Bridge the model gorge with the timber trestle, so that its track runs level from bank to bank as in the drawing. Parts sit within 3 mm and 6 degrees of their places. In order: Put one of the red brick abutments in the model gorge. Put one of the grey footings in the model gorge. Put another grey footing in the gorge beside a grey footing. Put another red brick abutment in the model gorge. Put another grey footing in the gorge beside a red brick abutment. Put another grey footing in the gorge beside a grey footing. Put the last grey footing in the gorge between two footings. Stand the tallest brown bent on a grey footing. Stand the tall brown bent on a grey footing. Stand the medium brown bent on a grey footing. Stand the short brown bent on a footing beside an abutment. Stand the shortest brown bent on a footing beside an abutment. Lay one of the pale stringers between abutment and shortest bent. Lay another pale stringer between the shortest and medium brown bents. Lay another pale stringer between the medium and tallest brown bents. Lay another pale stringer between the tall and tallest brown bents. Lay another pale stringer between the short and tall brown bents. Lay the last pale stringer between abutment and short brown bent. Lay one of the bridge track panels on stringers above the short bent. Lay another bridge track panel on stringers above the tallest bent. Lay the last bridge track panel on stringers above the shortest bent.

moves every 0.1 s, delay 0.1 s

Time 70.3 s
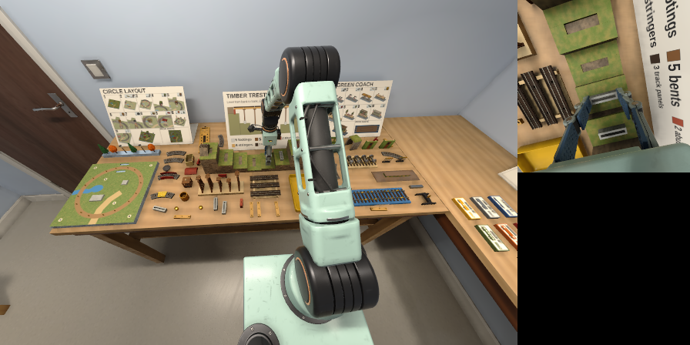C553 R510662402498600500495500600058e522535336

hold
hold
R500501500500499500514
R500501500500499500507
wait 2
R500495500500499500500
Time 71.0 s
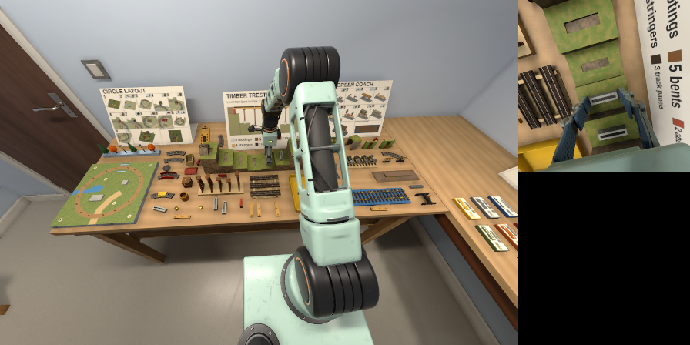C553 R510662402498600500494500600065e522535336

R500484500500496500500
R499474498500490500481e508486491
R498469496500482500500
R497468494500477500500
R495471491500476500500
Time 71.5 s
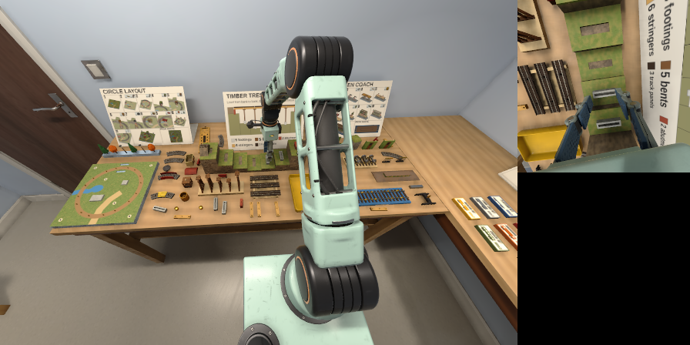C553 R510651401498600500474499597046e525528330

R494474488499475500500
R494477485499475500500
R492480484500475500500
R491483482500475500500
R491487482499475500500
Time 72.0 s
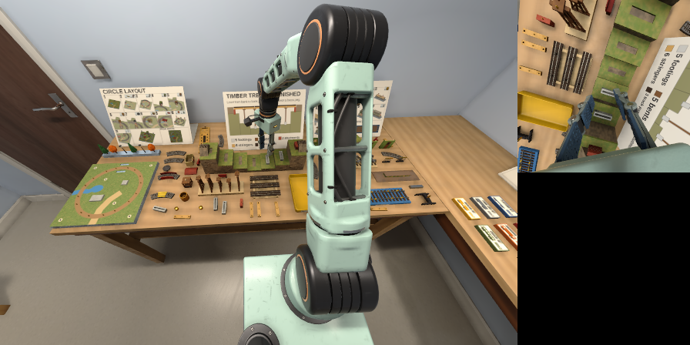C553 R506637393498600501432498573046e528519321

R491489481499475500500
R491491481500475500500
R490492480500475500500
R490494480499475500500
R490495480499475500500
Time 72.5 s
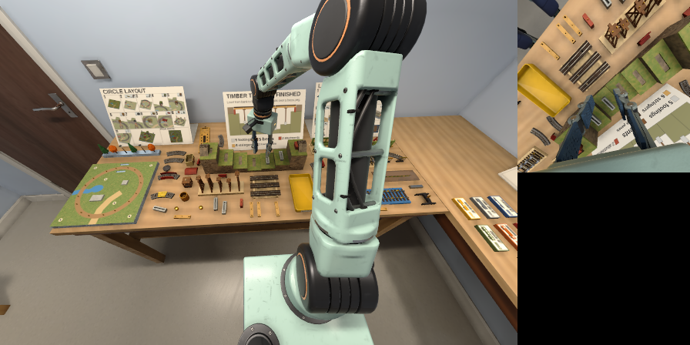C553 R501632383499600500406498533046e530513314

R491497480500476500500
R491497480500475500500
R490498480499475500500
R490499480500475500500e505495492
R490500480500475500500
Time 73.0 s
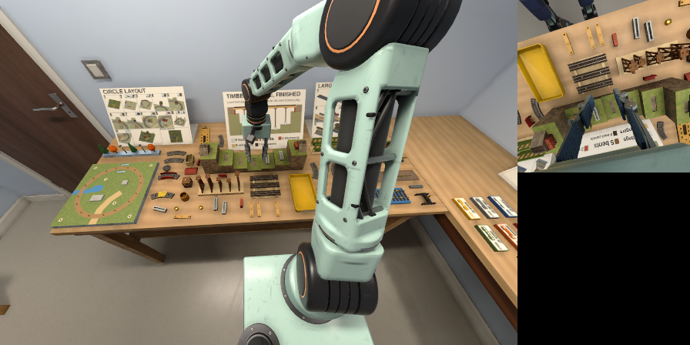C553 R495630371499600500401499485046e531509308

R490499480500475500500
R490501479499475500500
R490502478499475500500
R490503479500475500500
R490504480500475500500
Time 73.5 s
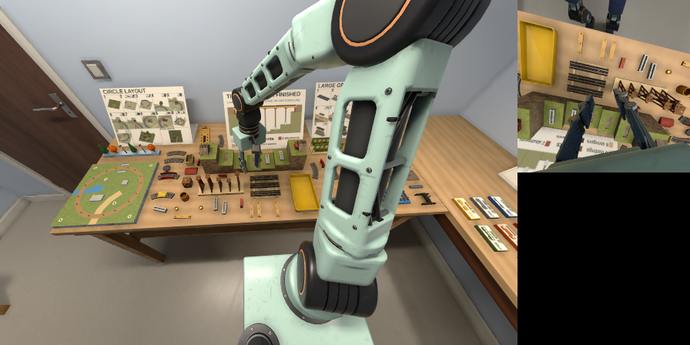C553 R490631360499600500420499441046e532507303

R489506479500475500500
R489508479500476500500
R490511479500475500500
R491515480500475500500
R491520481499475500500
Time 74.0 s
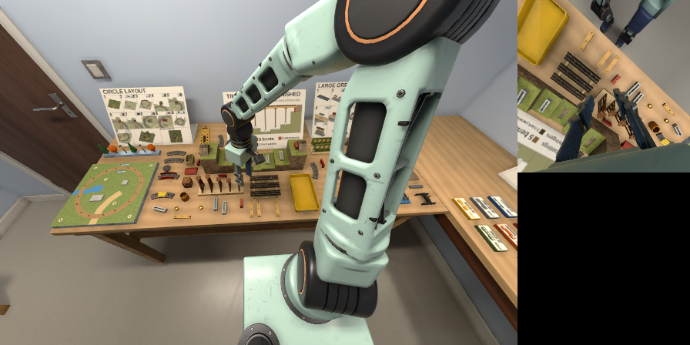C553 R484635348499600501457500410046e531507302

R492524484499475500500
R494527488500477500500
R497529492500479501500
R499526496500484501500
R500521499500492500500
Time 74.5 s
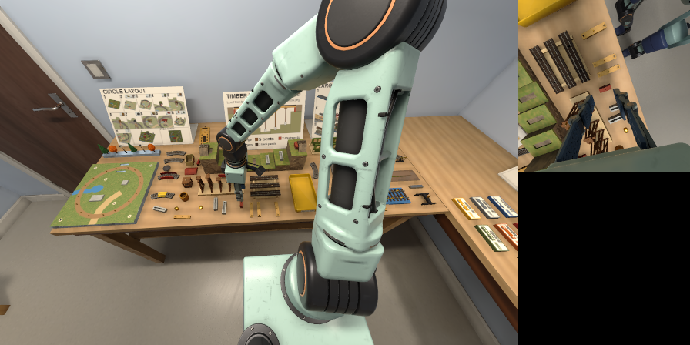C553 R481650342499600499499499400046e529513313

R500514499e497508510
R500506500501499500500e500504504
hold
hold
hold
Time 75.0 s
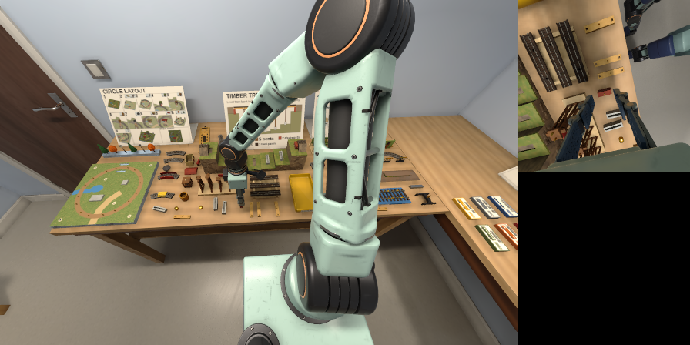C553 R481654341499600500504500400046e528514315

hold
R501505500
R503512500
R502516500
R500517500
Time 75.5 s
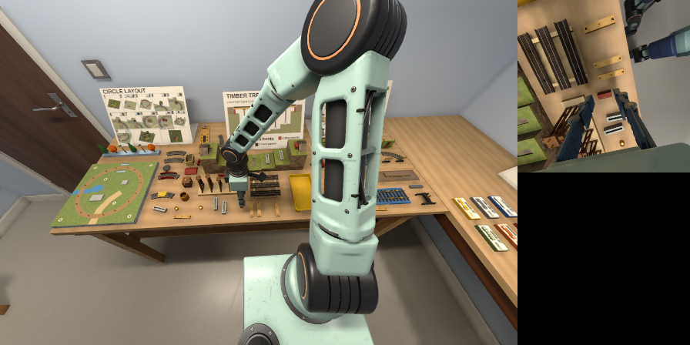C553 R482659341499600500504500400046e527517318

R500517500
R501514500
R500509500
R500504500
hold
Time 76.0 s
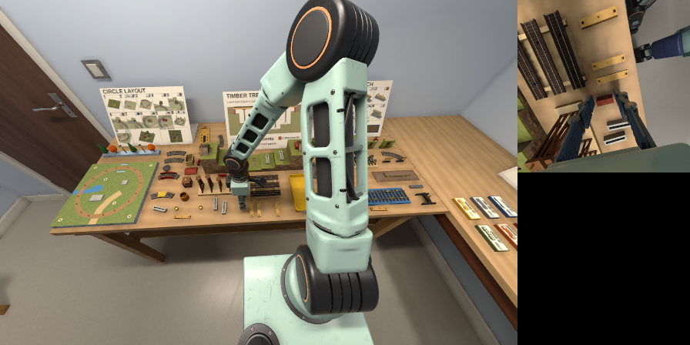C553 R482665341499600500504500400046e524520322

hold
R500500500500500500486
hold
hold
hold
R500499500
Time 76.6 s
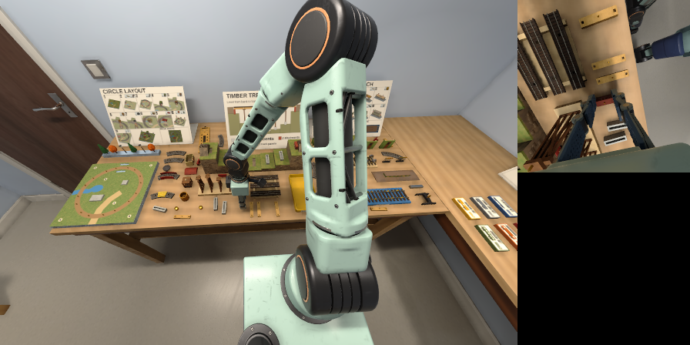C553 R482665341499600500504500400035e524520322

R500495500
R500492500500500500495
R500492500
R500494500
hold
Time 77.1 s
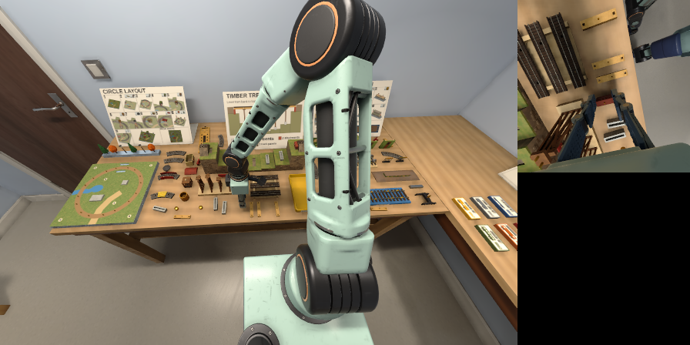C553 R482662341499600500504500400035e525518320

hold
hold
R500488500
R500475500
R499463501
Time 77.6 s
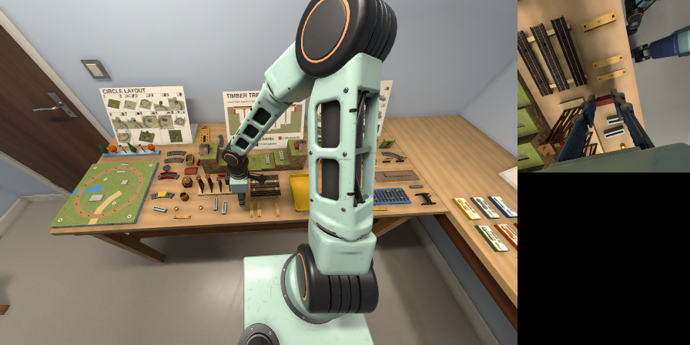C553 R482656341499600500504501400035e528515316

R497455504
R494451509
R490453515
R485459523
R480465531
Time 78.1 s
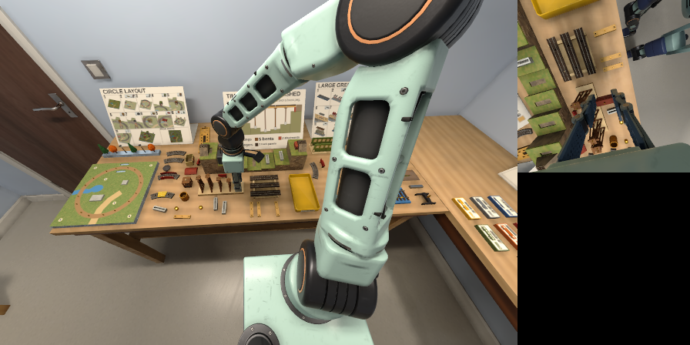C553 R477631348499600501504501400035e533508305

R476475538
R473486542
R471495545e488526538
R472501545501499500500
R472505545
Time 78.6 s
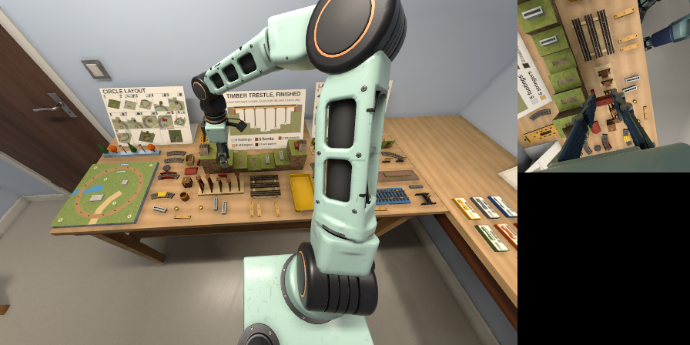C553 R463624370499600499505499400035e527519321

R472507544
R471509544
R472511544
R475513539
R479515531
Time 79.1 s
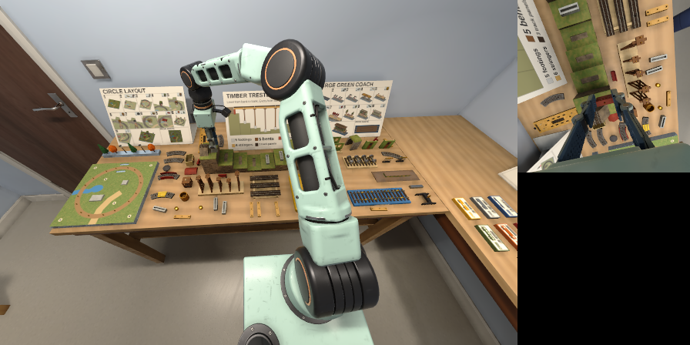C553 R449629394499600498505498400035e512539336

R487516518502499500500
R495515507
R500509502
hold
hold
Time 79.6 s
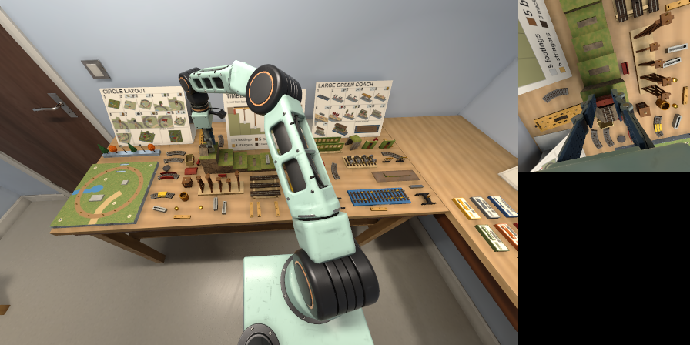C553 R446635399499600500506500400035e508546339

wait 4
R499501500
R497503500
R496504500
R497505500
R498505499
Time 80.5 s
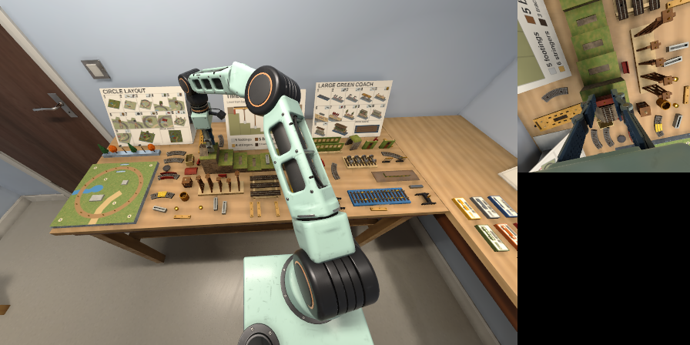C553 R444637399499600500505500400035e507547339

R499504499
R500504500
hold
R500502500
hold
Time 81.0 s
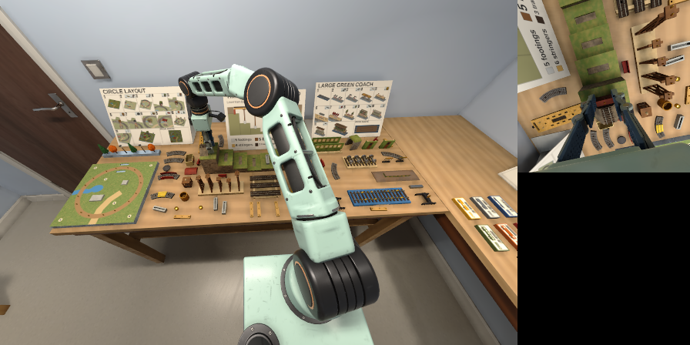C553 R444638398499600500505500400035e506548340

hold
R500500500
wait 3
R500500500500500500514
R500500500500500500508
hold
hold
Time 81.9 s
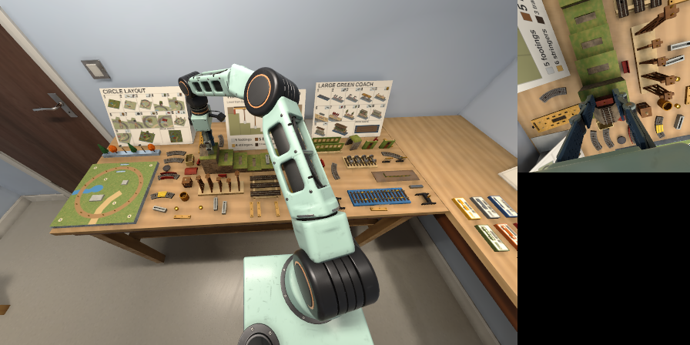C553 R444638398499600500505500400043e507547339

R500499500
R500491500
R499481499500499500525
R493472492500495500500
R485470482500490500500
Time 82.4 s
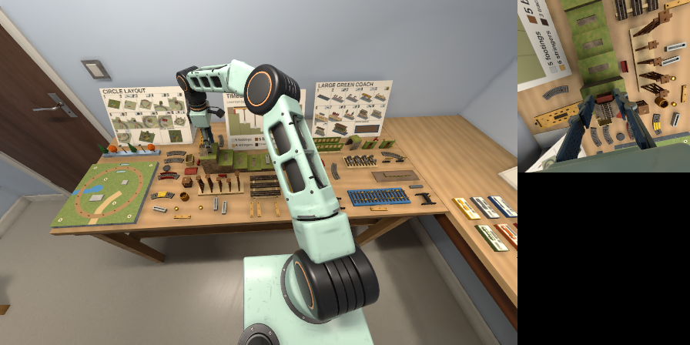C553 R443631397498600500509500400056e506544338

R477478471500485500500
R472491464500483500500
R469501462499482499500
R468506461499480499500
R468510461500478500500
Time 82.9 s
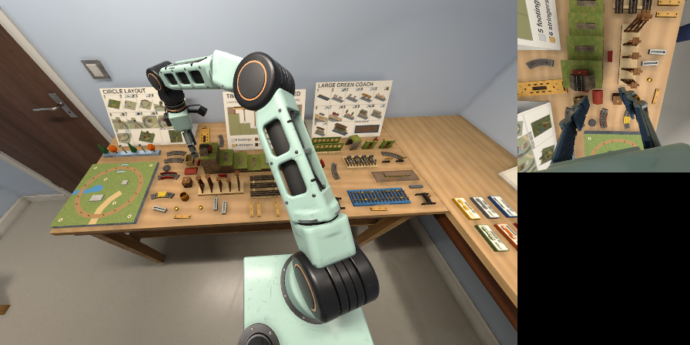C553 R428626378499600500540500409068e501539332

R469511461500478501500
R469512461500478500500
R469512462499478500500e483509497
R469513461499477500500
R470514463500478500500
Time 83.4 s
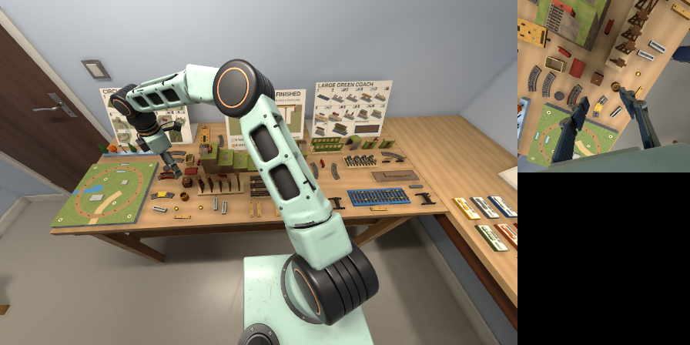C553 R410632357499600499575500434068e491542329

R470516463500479500500
R470519463500480500500
R472524466500481501500
R475528469500483501500
R481531477500486500500
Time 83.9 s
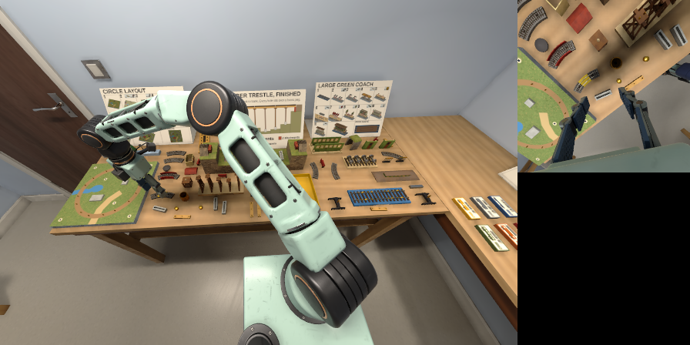C553 R395644338499600499594500466068e478550325

R488532486500489500500
R495527493500494501500
R499519498500498501500
R500509499
R500503500
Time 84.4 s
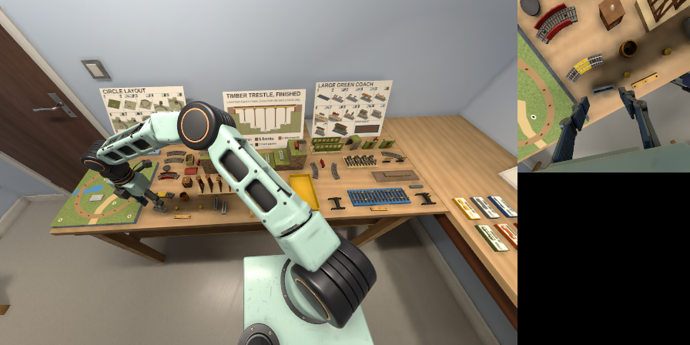C553 R391657333499600499597500477068e474556325

hold
hold
hold
R501508500
R501516501
R501520501
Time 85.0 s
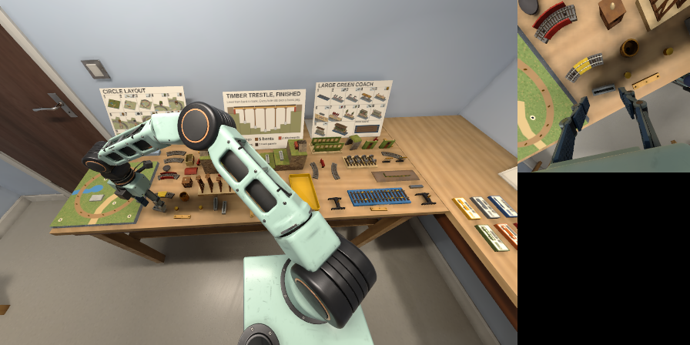C553 R392659334499600499597501476068e473558325

R500518500e499512504
R500513499
R500507500
hold
hold
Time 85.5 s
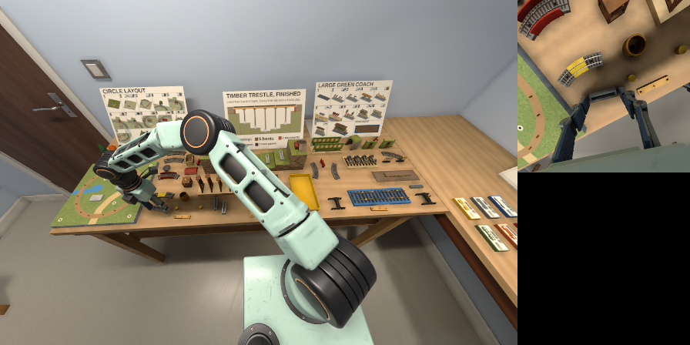C553 R392666334499600499597501476068e473562326

R500500500500500500485
hold
hold
hold
R500499500
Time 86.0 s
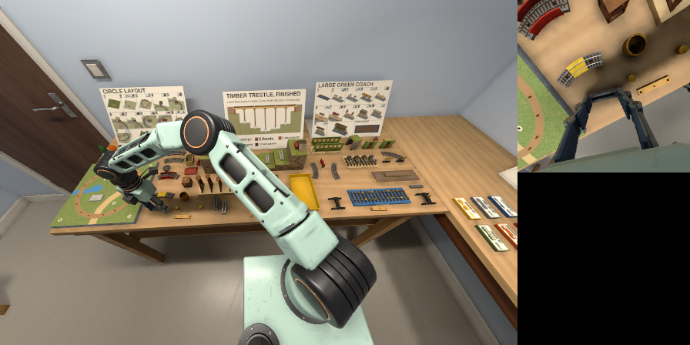C553 R392666334499600499597501476058e473562326

R500495500500500500495
R500491500
R500492500
R500494500
hold
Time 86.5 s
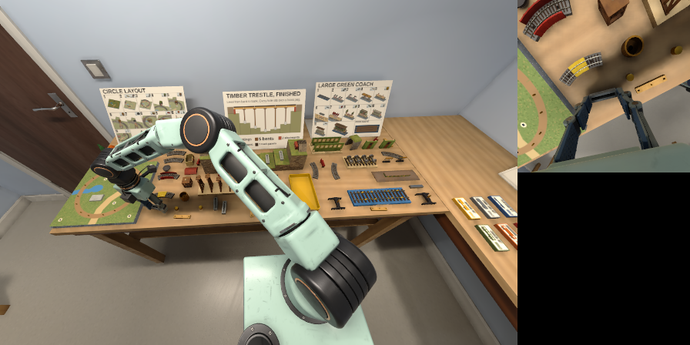C553 R392663334499600499597501476058e473560326

hold
hold
R501489502500502500500
R503475504500505500500
R510464510500509500500
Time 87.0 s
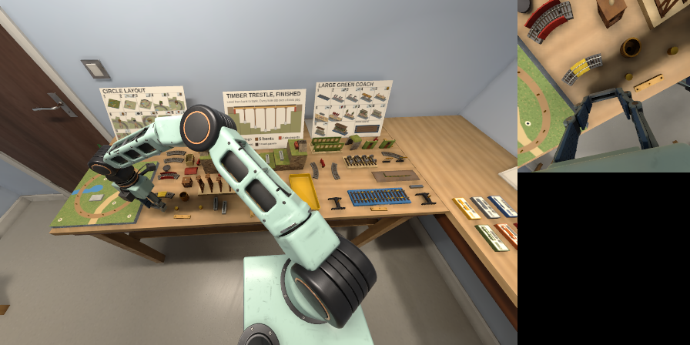C553 R392657335499600499596501473058e475556326

R517460517500512500500
R524462524499513500500
R529467529499514499500
R532473533499516499500
R535477535500518499500
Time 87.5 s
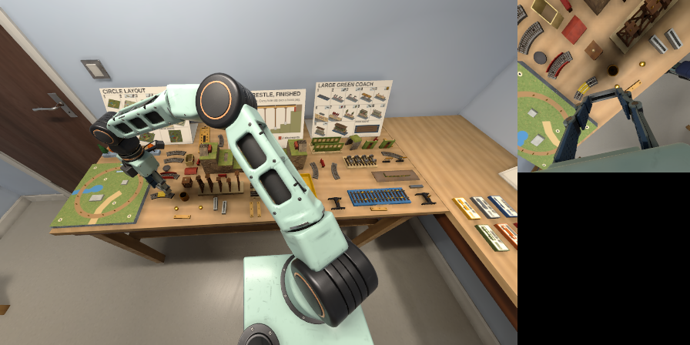C553 R406638348499600499586501449058e488543328

R535481535500518500500e528487508
R536482536500518500500
R537484537499519499500
R537484537500519499500
R536484537500519499500
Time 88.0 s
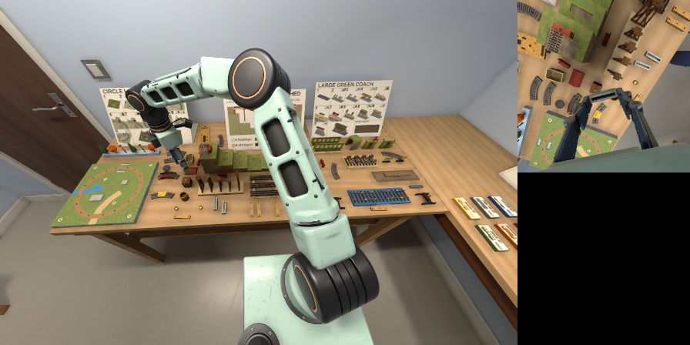C553 R426628368499600499563500422058e503536331

R537484537500519499500
R537488537500518500500
R537492537500518500500
R536502537500517499500
R534514535500516499500
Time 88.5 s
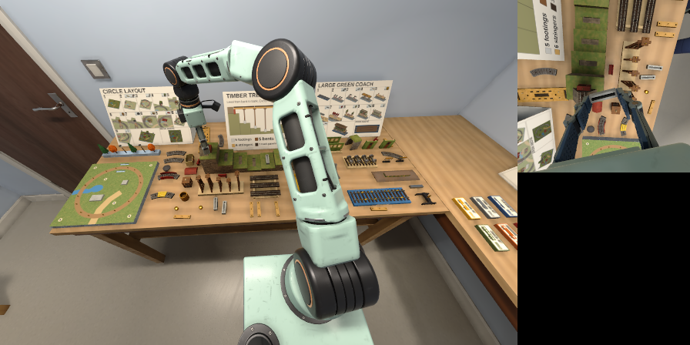C553 R448624391499600499529499404058e512535334

R529529529501516499500
R522540522501514500500e509517514
R513543513501511500500
R507541507501509500500
R502531502501506500500
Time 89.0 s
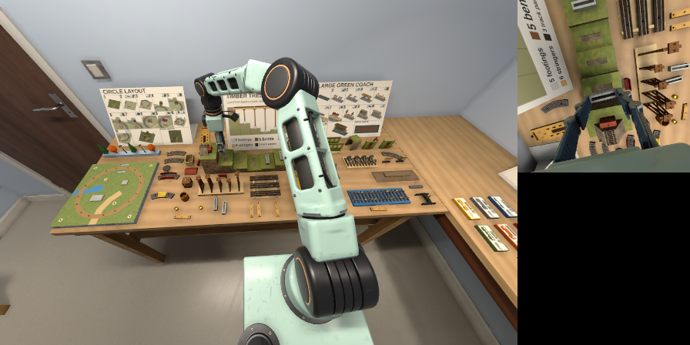C553 R457644399499600499508499400058e515545340

R500520500
R500510500
R500503499
hold
hold
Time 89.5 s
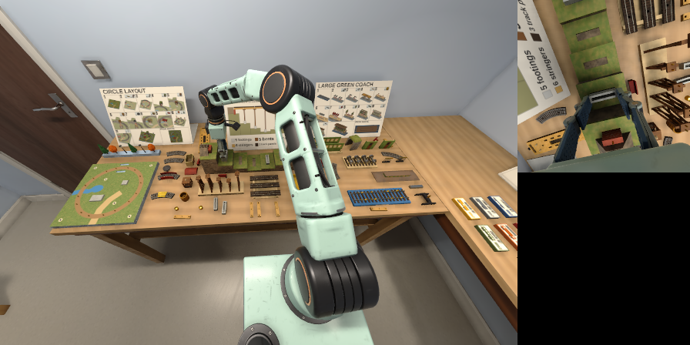C553 R457649399499600499505499400058e515547341

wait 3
R500501500
R499503501
R499504501
R500504500
R500504500
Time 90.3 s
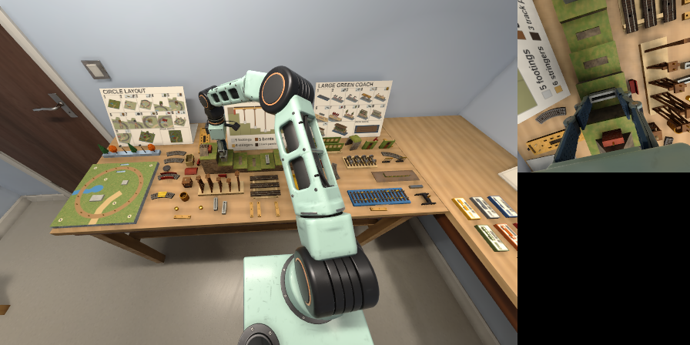C553 R457651399499600499506499400058e515548342

R500505500
R500504500
hold
hold
hold
R500501500500500500514
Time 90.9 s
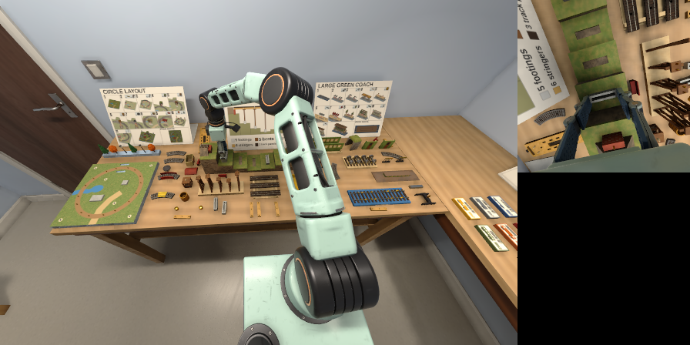C553 R457652399499600499505499400058e514548342

R500501500500500500507
hold
hold
R500493500
R500482500
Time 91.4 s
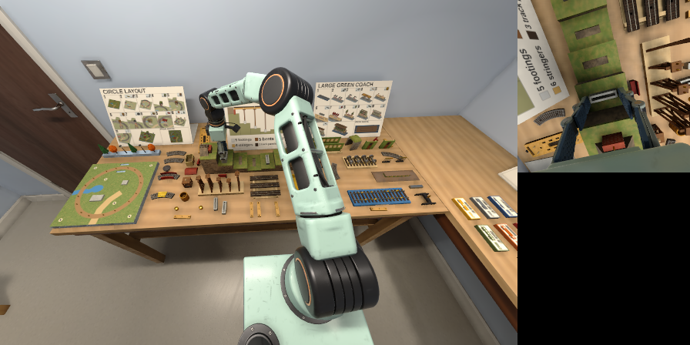C553 R457651399499600499505499400065e514548342

R500469494
R498461483500499500503
R496465469500499500503
R495478456499499500496
R495489449499499500500e508472479
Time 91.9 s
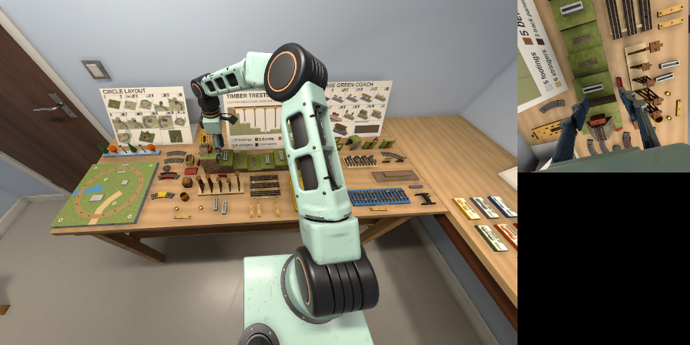C553 R456635386499600500507500400065e518533333

R493494447499498500500e507475479
R493496446499498500500
R494496445499498500500
R494498445
R493501446499498500500
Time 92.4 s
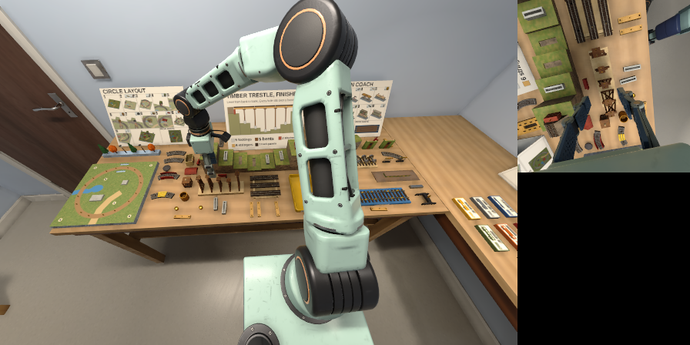C553 R452632356499600500510500401062e519519320

R494513454
R496531466499499500500
R498543482499499500500
R499545493
R500537499
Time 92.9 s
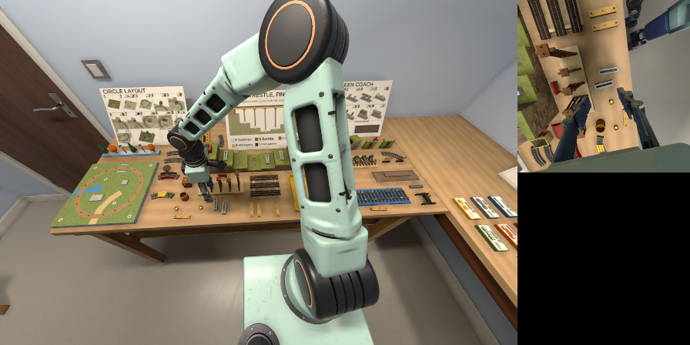C553 R450649341499600499513499401062e512521320

R500527500
R500516500
hold
hold
hold
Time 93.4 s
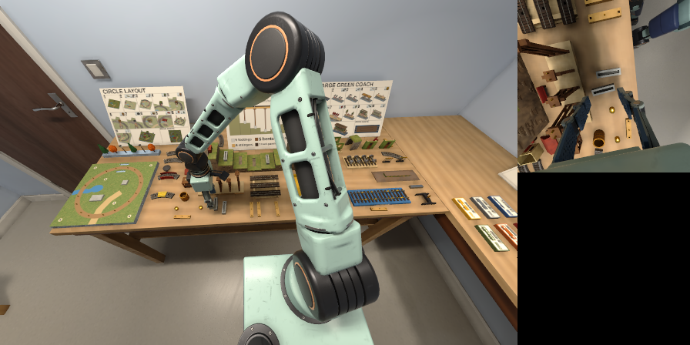C553 R450657341499600499512499401062e509524323

R500500500
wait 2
R500508500
R500516499e496509508
R500519499
R501518500
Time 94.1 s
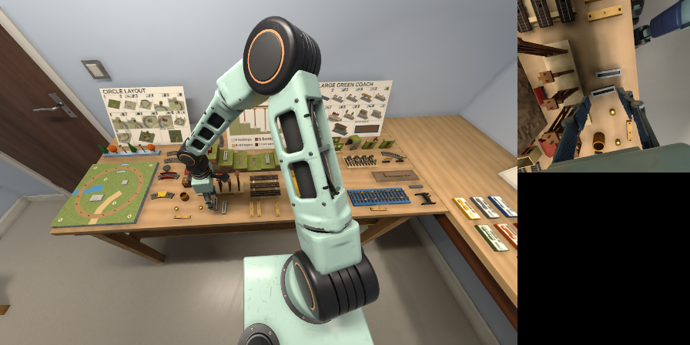C553 R450662340499600499512499401062e508528326

R500513500
R500507500
hold
hold
hold
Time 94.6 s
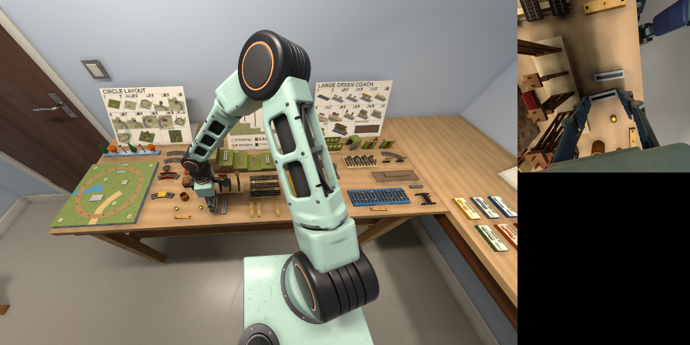C553 R450667341499600499512499401062e506530327

R500500500500500500491
hold
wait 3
R500500500500500500495
R500498500
R500493500
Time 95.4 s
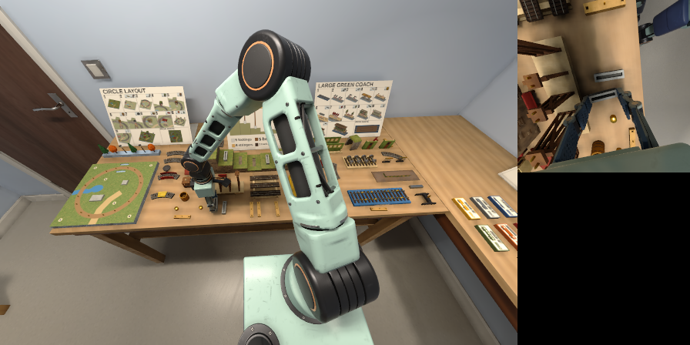C553 R450666340499600499512499401058e506530327

R500491500
R500493500
R500496500
hold
hold
